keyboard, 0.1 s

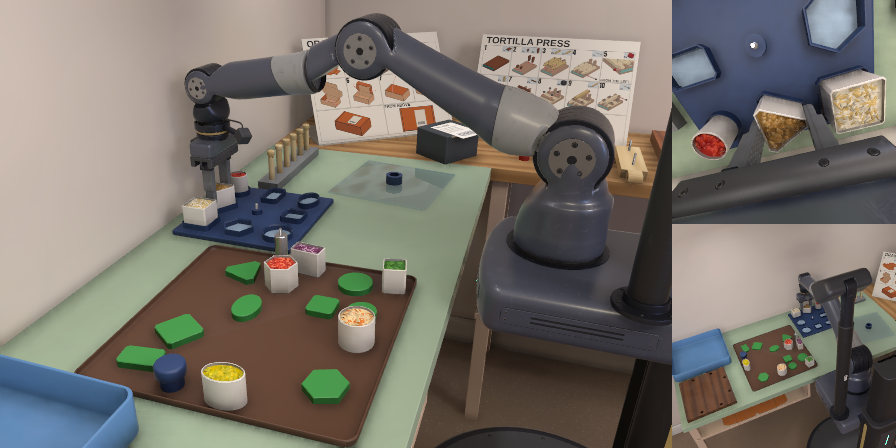R -243 487 1157, 0 100 0, -33 0 -95, 48. Base. Camera 537, 0 44 90, 100 0 0

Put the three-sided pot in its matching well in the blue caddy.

> f1 x13
